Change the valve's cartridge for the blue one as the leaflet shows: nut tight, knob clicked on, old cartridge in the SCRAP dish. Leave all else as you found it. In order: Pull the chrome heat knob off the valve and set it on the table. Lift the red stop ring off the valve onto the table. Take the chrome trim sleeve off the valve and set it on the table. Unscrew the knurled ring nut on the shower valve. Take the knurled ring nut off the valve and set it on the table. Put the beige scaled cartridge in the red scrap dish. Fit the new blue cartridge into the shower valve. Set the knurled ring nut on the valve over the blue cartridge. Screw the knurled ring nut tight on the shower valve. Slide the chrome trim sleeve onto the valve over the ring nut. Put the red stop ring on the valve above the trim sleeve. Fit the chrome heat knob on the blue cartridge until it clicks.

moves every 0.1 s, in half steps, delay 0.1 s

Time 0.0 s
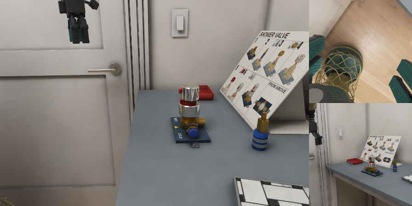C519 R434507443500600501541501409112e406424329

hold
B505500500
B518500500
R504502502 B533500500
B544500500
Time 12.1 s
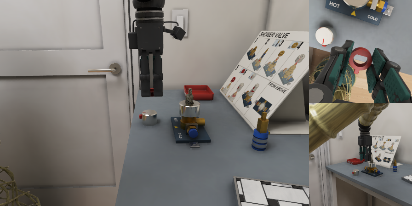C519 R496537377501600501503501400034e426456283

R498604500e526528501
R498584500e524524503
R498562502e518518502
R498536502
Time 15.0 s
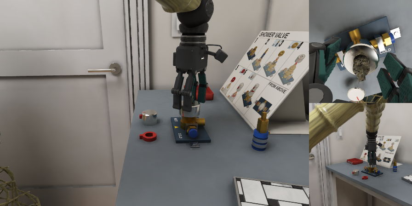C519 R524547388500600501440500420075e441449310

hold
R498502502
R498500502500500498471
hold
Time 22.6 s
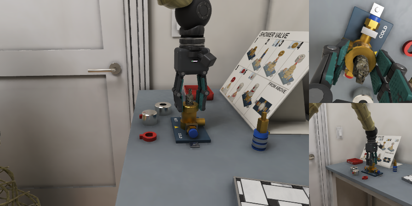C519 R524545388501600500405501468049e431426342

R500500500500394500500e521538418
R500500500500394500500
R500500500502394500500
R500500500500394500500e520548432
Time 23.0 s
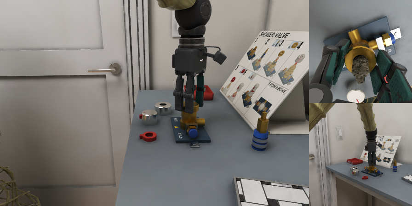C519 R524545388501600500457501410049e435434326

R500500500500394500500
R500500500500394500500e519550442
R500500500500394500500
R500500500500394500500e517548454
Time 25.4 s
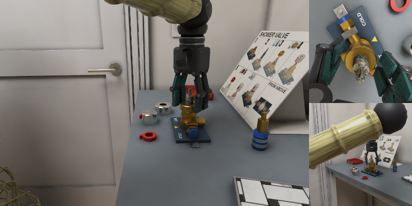C519 R524545388501600501429500571062e449474295

hold
hold
hold
R500498502
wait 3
R498498500500544500500e498498500
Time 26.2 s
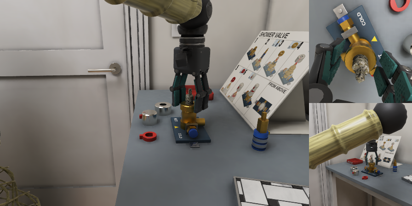C519 R524545388501600501430500571062e449474295

R498498500500588500500
R500498502500604500500
R500498502500604500500e495478509
R498498502500604500500
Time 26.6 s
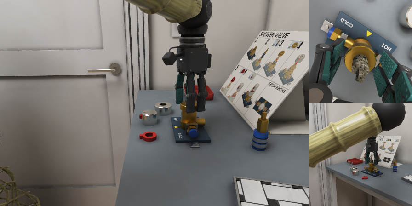C519 R524545388501600501493500600062e447470297

R498500500502604500500
R498498500502604500500e493476509
R500498502500604500500
R500500502500604502500e492472515
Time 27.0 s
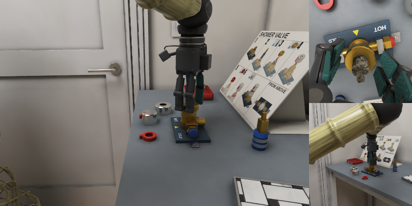C519 R524545388501600501566498575062e446464299

R500498500500604500500
R498498500500606500500e490470517
R498496500500608500500
R498500500500608502500e489464523
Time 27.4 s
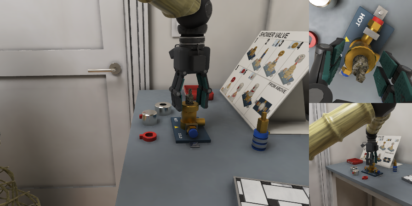C519 R524545388501600501600499504062e444458303

R500498502500608500500
R500500502500610500500e486460531
R498498502500610500500
R498498500500610500500e486458537
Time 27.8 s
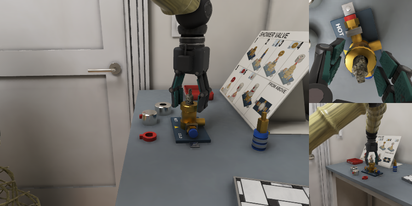C519 R524545388501600501571500429062e441449310

R500498500500610500500
R500498500500610500500
R500498502500608502500e484456551
R498498502500608500500
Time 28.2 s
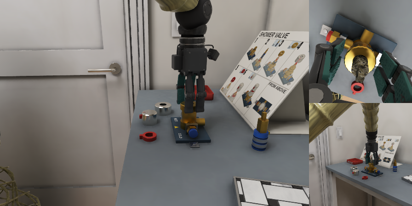C519 R524545388501600501496501400062e437439320

R498500500500610500500e481456558
R498498500500610500500
R500498502500608500500
R500498502500608500500e482462574
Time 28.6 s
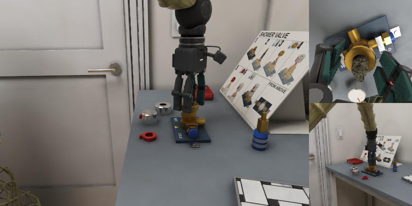C519 R524545388501600501424501435062e433429335

R500498500500610500500
R498500498500610500500e481470580
R498498502500610500500
R498498502500608500500e482478589
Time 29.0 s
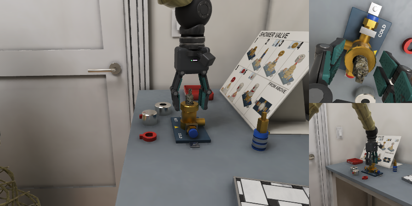C519 R523545388501600501401501513062e429422353

R500498502500608500500
R500500500500610500500e486488589
R500500500500610500500
R498498500500584500500
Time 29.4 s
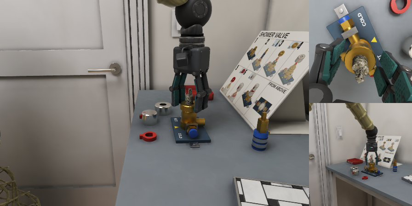C519 R524545388501600501443500582062e425419372

R500498502500540500500
R500500500
hold
R498500500500498500477
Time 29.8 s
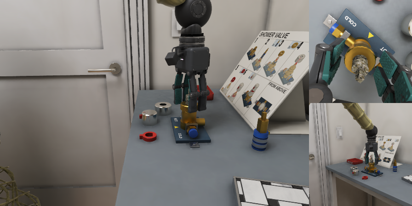C519 R524545388501600501459499591062e424419377

hold
hold
R500500502
hold
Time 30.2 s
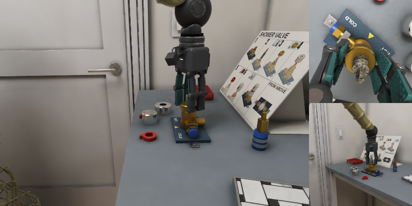C519 R524545388501600501458499591049e424419377

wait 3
R500500502500454500500e507500458
R500500502500408500500
R498500500500390500500e515508403
R498500502502388500500
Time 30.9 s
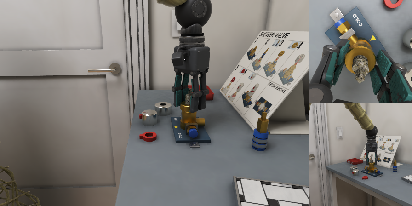C519 R524545388501600500424501565049e426420364

R498500502502390500500e519520400
R498500502502390500500
R498500502502390500500e521530404
R498500502502388502500
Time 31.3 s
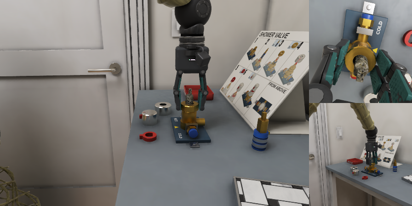C519 R524545388501600500401501487049e430424345

R498500502502388502500e522542410
R498500502502390502500
R498500502500390500500e523548420
R498500502500388500500
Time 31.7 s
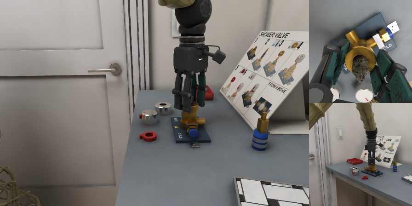C519 R524544388501600500442501418049e434433328

R498500502502390502500e522552430
R498500502500390502500
R498500502500390500500e521552442
R498500502500388500500
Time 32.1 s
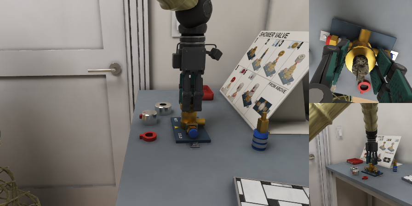C519 R524544388501600500521500402049e439443315

R498500502502388500500
R498500502500390500500e515550457
R498500500500390500500
R498500500500390500500
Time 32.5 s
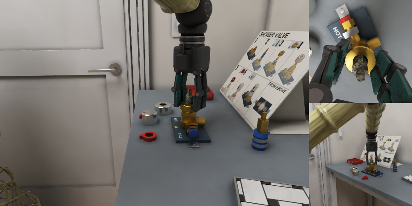C519 R524544388501600500587499450049e442453306

R498500500500390500500e514542469
R498500500500390500500
R498500500500392500500e511538475
R498500502500394500500
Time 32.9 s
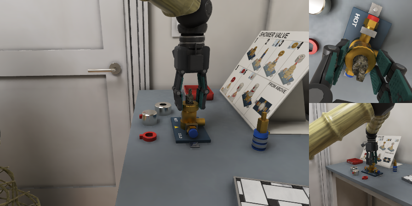C519 R524544388501600501595499530049e445461301

R498500500500396500500e510534481
R500500500500396500500
R500500500500396500500
R500500500500396500500e508530487
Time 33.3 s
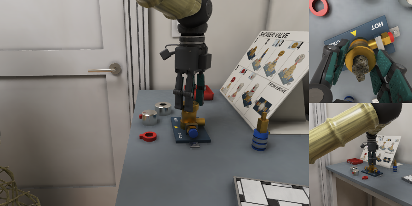C519 R524544388501600501546499589049e447467298

R500500500500396500500
R498500500500396498500
R498500502500394498500e507524491
R500500502500394500500
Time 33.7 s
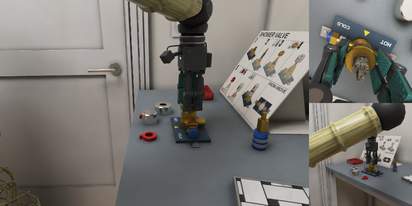C519 R524544388501600501470499595049e448473295

R500500502498418500514
R498500502498462500500
R498500502500490500500
hold
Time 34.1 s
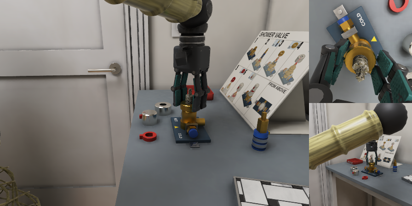C519 R524544388501600501429500571063e448475295

hold
hold
R500498502500546500500e500496502
R500498500500588500500
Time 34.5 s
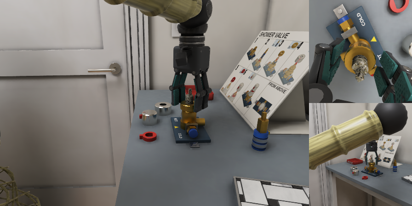C519 R524544388501600501439500579063e448474295

R500498500500604500500
R498498502500604500500e495482507
R498498502500604500500
R500500500500604500500
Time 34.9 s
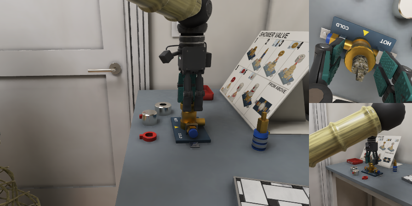C519 R524544388501600501513499599063e447470296

R500498502500604500500e492472513
R498498502500604500500
R500500500500606500500e492474513
R500498500500606500500
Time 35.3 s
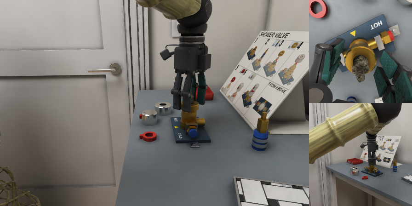C519 R524544388501600501580499561063e445464299

R500498502500604500500
R498498504502604500500e490468519
R498498502500606500500
R500500500500606502500e489466523
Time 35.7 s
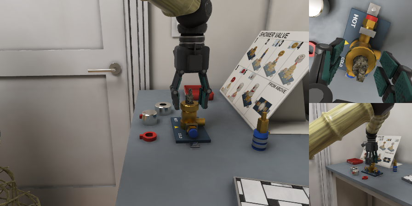C519 R524545388501600501599499485063e443456304

R500498502500608500500
R498498500500610500500e486460531
R498496500500610500500
R500498500500610500500e486458539
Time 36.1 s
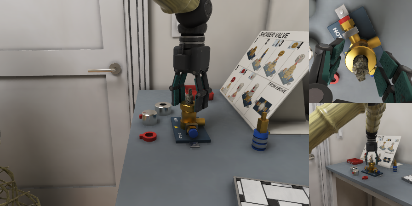C519 R524544388501600501556500417063e440447311

R500498502500608500500
R500500502500608500500e484454549
R500498502500610500500
R498498500500610500500e481454558
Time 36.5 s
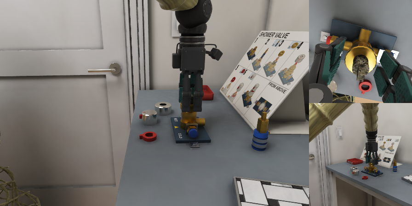C519 R524544388501600501477501403063e437437322

R498498500500610500500
R498498500500610500500e480458568
R500498502500608500500
R500500502500608500500
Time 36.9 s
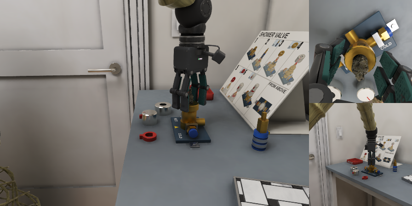C519 R524544388501600501413501451063e432428336

R500500502500610500500e481466580
R498498500500610500500
R498500498500610500500e482476585
R498500502500608500500
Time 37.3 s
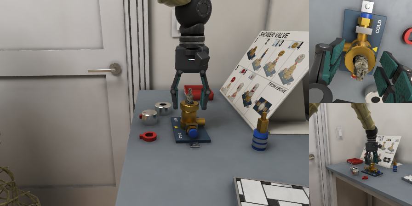C519 R524544388501600501405501531063e428421355

R500500502500608500500
R500498500500608500500e486490589
R500498500500588500500
R500498500500544500500
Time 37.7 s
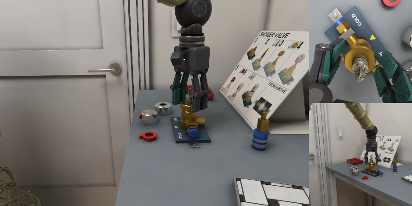C519 R524544388501600501453500588063e425419373

R500500500500512500500
hold
R498500500500500500476
hold
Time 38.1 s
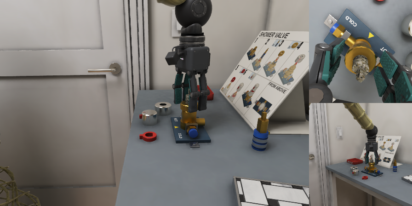C519 R524544388501600501458499591060e425419374

hold
hold
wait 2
R498500502500452500500
R498500502500406500500e513506421
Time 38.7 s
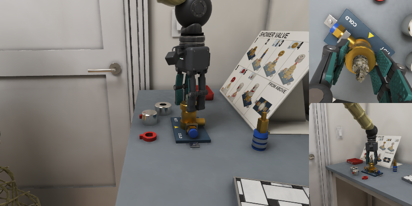C519 R524544388501600501455500589049e425419371

R498500500500390500500e515510403
R498500502500390500500
R498500502500388500500e519520404
R498500502500388500500
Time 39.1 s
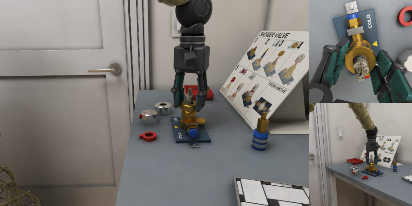C519 R524544388501600500404500529049e429422352

R498500502502390500500e519532406
R498500502502390500500
R498500502502388500500e522542412
R498500502502388500500
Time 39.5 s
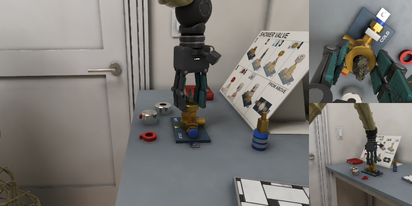C519 R524544388501600500414501449049e433429334

R498500502502388500500e523548422
R498500502502388500500
R498500502500390500500e522554434
R498500502500390500500
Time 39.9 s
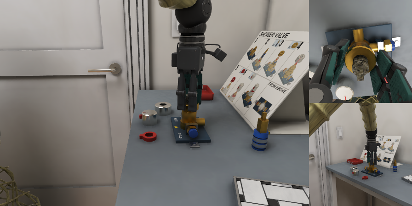C519 R524544388501600500480501402049e437439319

R498500502500388500500e520552446
R498500502500388500500
R498500502500390500500e519550458
R498500502500390500500
